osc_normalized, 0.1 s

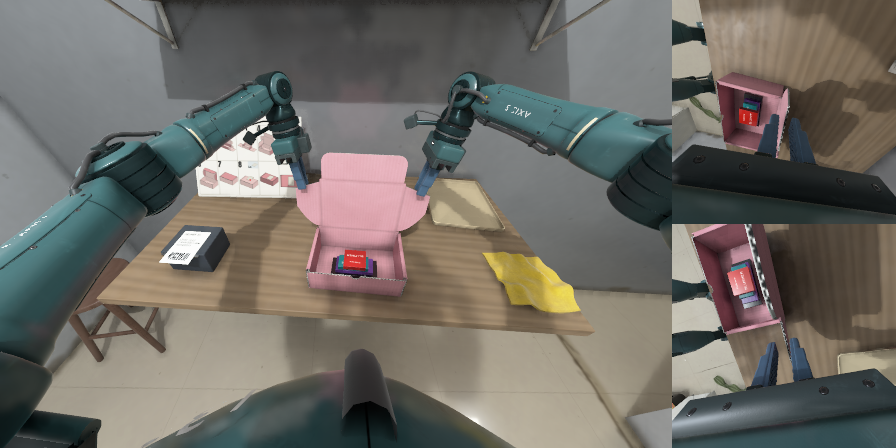R 602 -153 219, -6 21 -98, 100 -1 -6, 18. L 608 144 215, -7 -21 -98, 100 -1 -7, 16. Base. Head 6 41. Camera 113 8 516, 75 7 -66, 10 -100 0

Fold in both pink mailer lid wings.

[-0.001, 0.008, -0.015, -0.007, 0.000, -0.007, 1.00, 0.001, -0.012, -0.014, 0.017, -0.011, -0.005, 1.00, 0.000, 0.000, 0.000, 0.000, 0.000]
